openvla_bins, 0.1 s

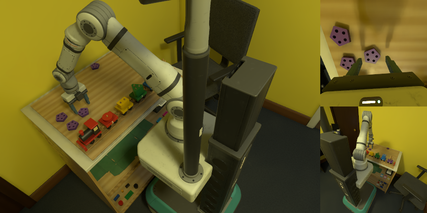R -400 1 1128, 9 66 74, 59 -64 49, 70. Base. Camera 1620, -9 -66 -74

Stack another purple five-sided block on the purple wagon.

128 129 128 128 128 128 162 128 128 128
